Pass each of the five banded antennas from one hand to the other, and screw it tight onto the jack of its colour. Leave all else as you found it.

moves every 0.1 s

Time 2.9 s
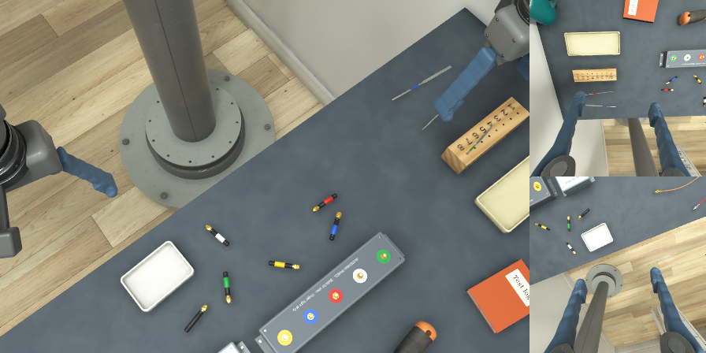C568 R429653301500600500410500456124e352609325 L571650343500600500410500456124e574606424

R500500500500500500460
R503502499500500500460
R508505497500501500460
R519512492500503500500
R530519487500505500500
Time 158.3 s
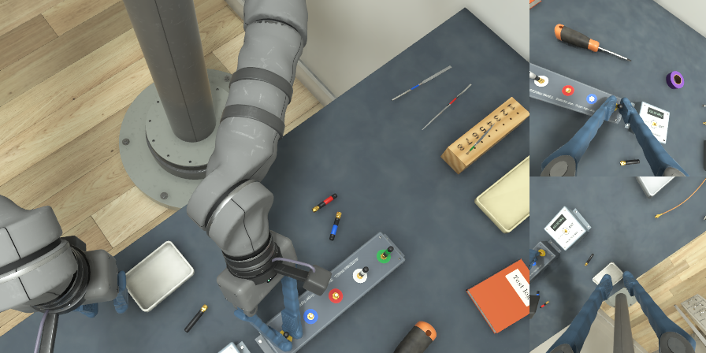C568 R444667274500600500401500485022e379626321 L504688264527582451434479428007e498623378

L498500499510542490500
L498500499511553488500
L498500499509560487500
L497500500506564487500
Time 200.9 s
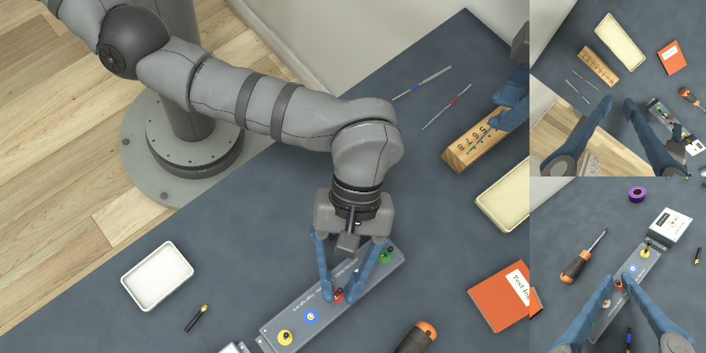C568 R523687279496581441400500508014e451640356 L577652336500600500472500404022e569608416

R501504501520490500500
R501504502522480501500
R501503503524468502500
R501502502524460503500
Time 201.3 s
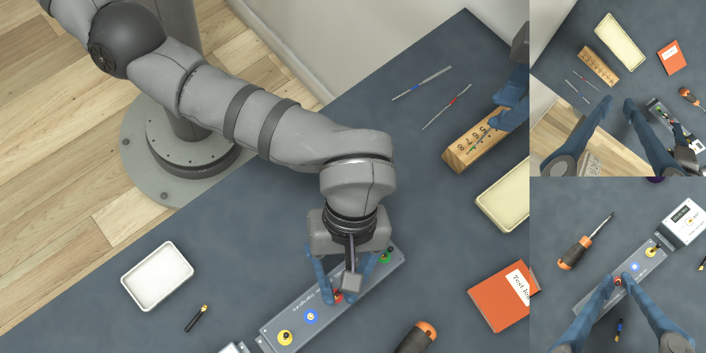C568 R523688279504592462401498486014e451633352 L577652336500600500472500404022e569608416

R501501503521455503500
R501500503515453502500
R500500503509456502500
R500500502503459502500
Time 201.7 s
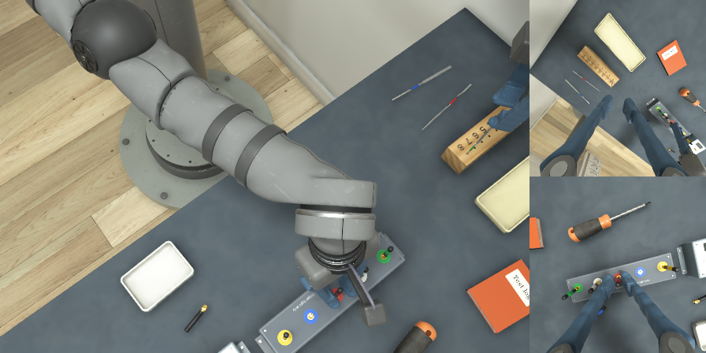C568 R523689280514597481415501447014e450625346 L577652336500600500472500404022e569608416

R500499501498458504500
R499500500495453506500
R500500500492443509500
R500500500489435511500
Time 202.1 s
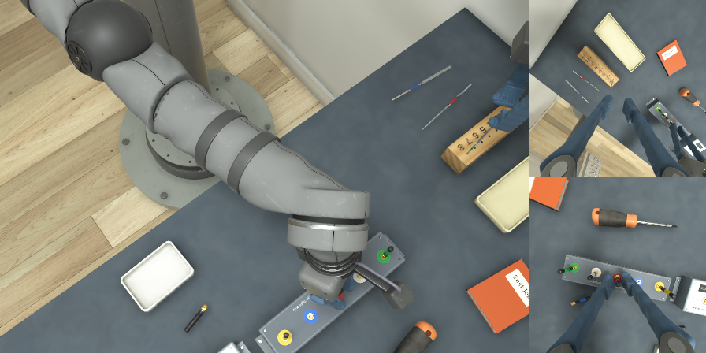C568 R523688280516598485458493409014e449624345 L577652336500600500472500404022e569608416

R500500500488428512500
R500500500487425512500
R500500500488424512500
R500500500488424512500
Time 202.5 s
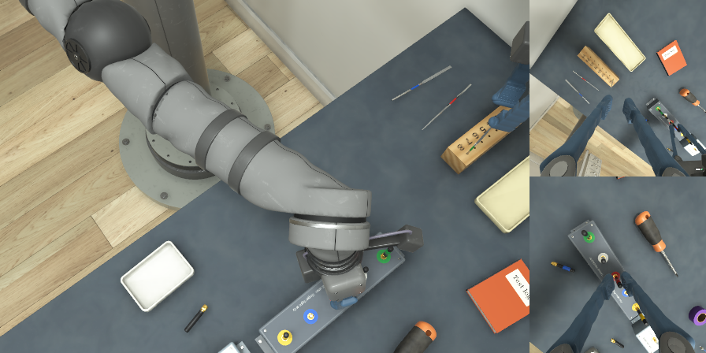C568 R523689280516598485536480409014e449623344 L577652336500600500472500404022e569608416

R500500500488424512500
R500500500487424512500
R500500500487423512500
R500500500487423512500
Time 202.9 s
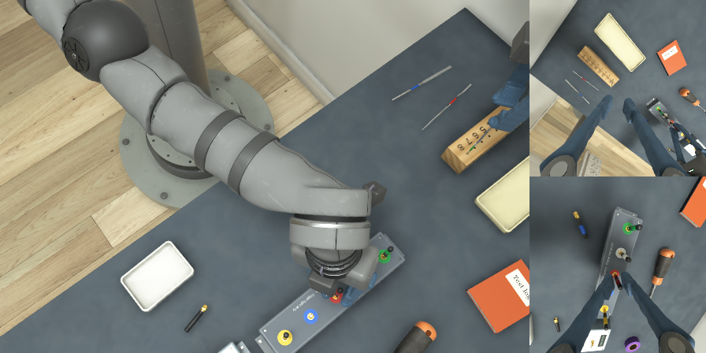C568 R523688280516598484592480467014e448623344 L577652336500600500472500404022e569608416

R500500499488423512500
R500500500488424512500
R500500500488424512500e496497495
R500500500488425511500
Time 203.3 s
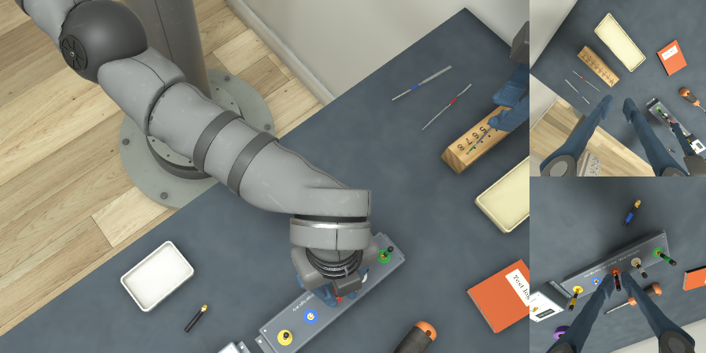C568 R523688280516598485592491538014e448623343 L577652336500600500472500404022e569608416

R500500500489430511500
R500500500490439509486
R500500500493458506500
hold
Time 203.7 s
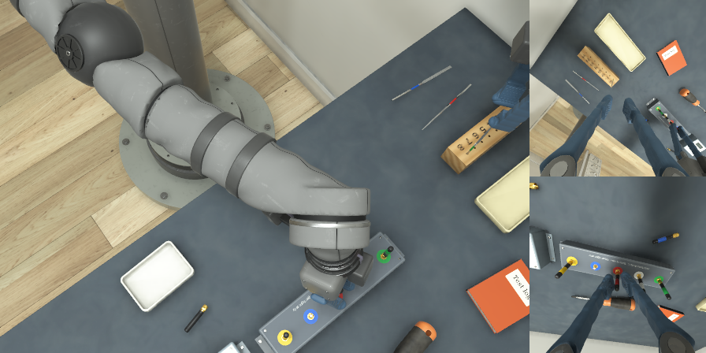C568 R523688280516597484548506587014e447622342 L577652336500600500472500404022e569608416

hold
hold
hold
R500500500501502500500
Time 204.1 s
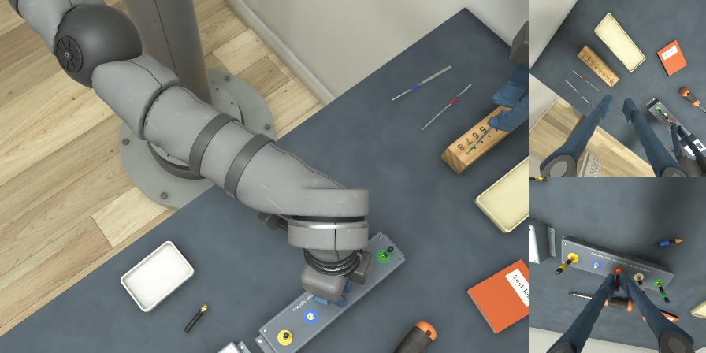C568 R523688280516597484541508591006e446623342 L577652336500600500472500404022e569608416

R500500500503515498500
R500500500505530495500
R501500500508548493500
R501500500510560491500
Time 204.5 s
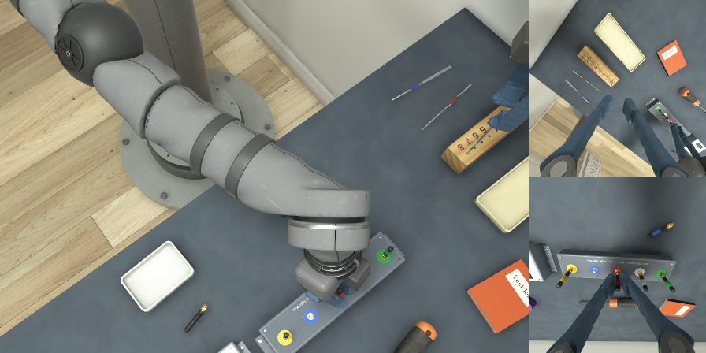C568 R523688280516598485568500573006e447622342 L577652336500600500472500404022e569608416

R500500500511568489500
R500500500511571489500
R500500500512572488500
R500500500512573488500
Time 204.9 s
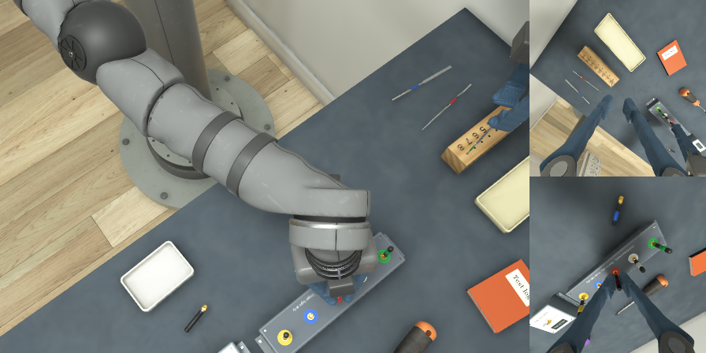C568 R523688280516598485599485507007e448623343 L577652336500600500472500404022e569608416

R500500500512573488500
R501500500512573488500
R501500500512573488500
R501500500512573488500
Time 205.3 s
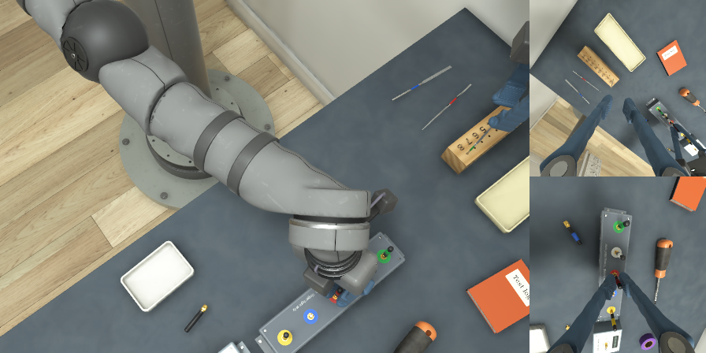C568 R523688280516598485572478434007e448623344 L577652336500600500472500404022e569608416

R500500500512573488500
R500500500512572488500
R500500500512572488500
R500500500512572489500
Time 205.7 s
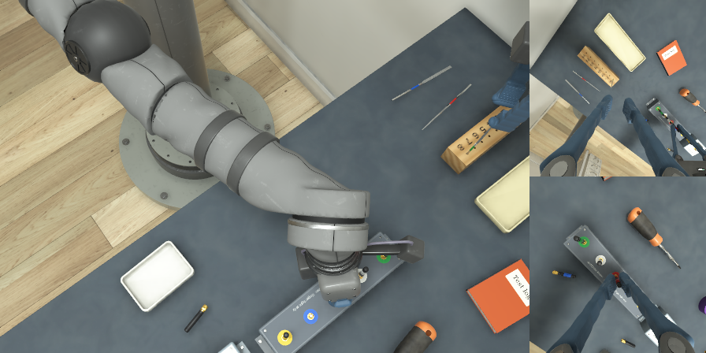C568 R523688280516597485502484401007e449624344 L577652336500600500472500404022e569608416

R500500500512573489500
R500500500512573489500e501499500
R500500501512573489500
R500500501512573488500
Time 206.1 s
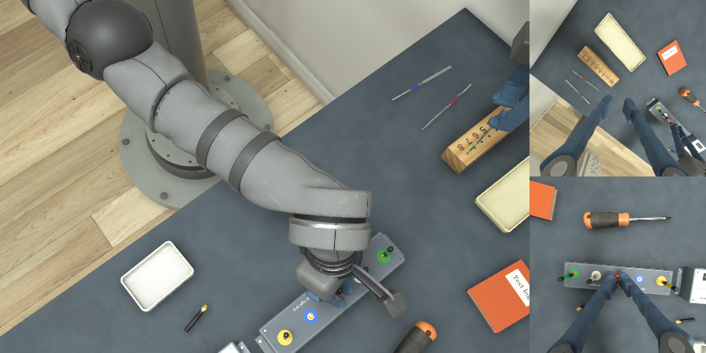C568 R523688280516597484431500427006e449624345 L577652336500600500472500404022e569608416

R500500501512573488500
R500500501512573488500
R500500501512572488500
R500500501513572488500
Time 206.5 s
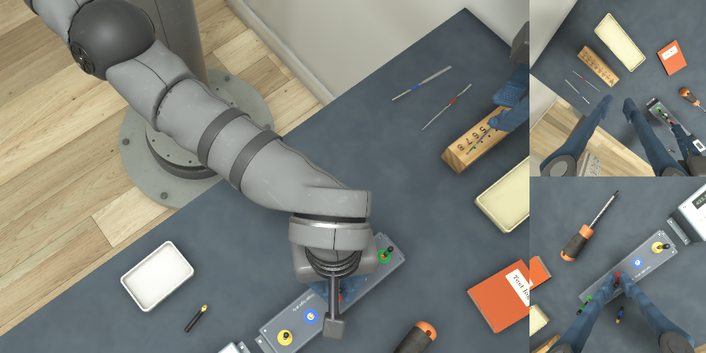C568 R523688280516597484401515497007e450624346 L577652336500600500472500404022e569608416

R500500501513573488500
R501500500512573488500
R501500500512573488500
R501500500512572488500
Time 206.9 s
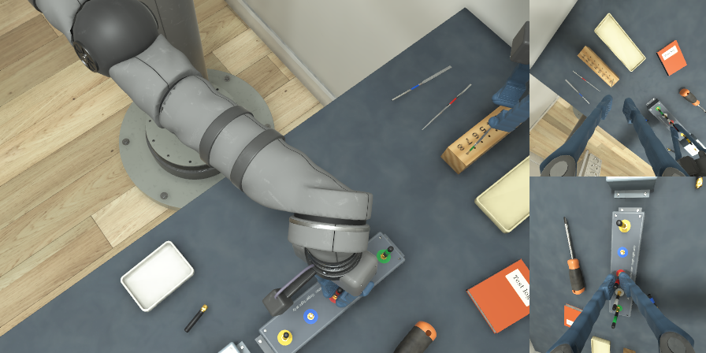C568 R523688280516598485431522569007e451624346 L577652336500600500472500404022e569608416

R501500500511566489500
R500500500509557491510
R500500500506540494507
hold
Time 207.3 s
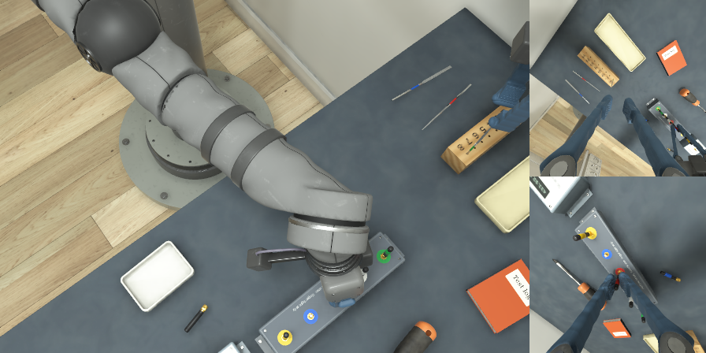C568 R523688280516598485478518596007e451624347 L577652336500600500472500404022e569608416

hold
hold
hold
hold
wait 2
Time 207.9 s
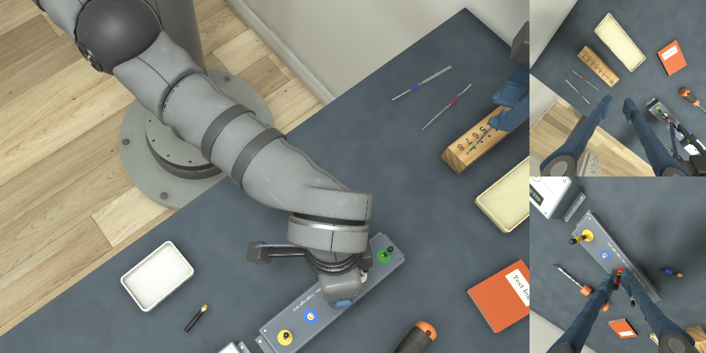C568 R523688280516598485487517598014e452624347 L577652336500600500472500404022e569608416

R500500500498485502500
R500500500495469505500
R500500500492451508500
R500500500490439509500
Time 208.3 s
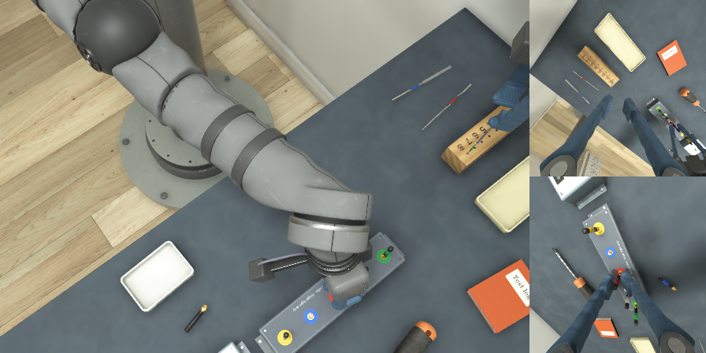C568 R523688280516598485455521587014e451624347 L577652336500600500472500404022e569608416

R500500500489432510500e495501495
R500500500488429511500
R500500500488428511500
R500500500488427512500
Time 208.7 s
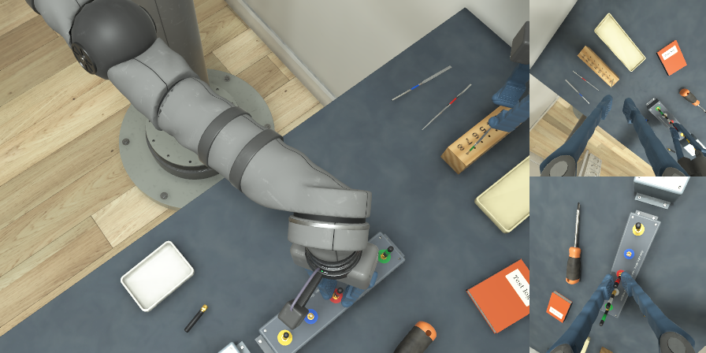C568 R523688280516597484407520530014e450625346 L577652336500600500472500404022e569608416

R500500500488427512500
R499500500488427512500
R499500500488427511500
R500500500489428511500
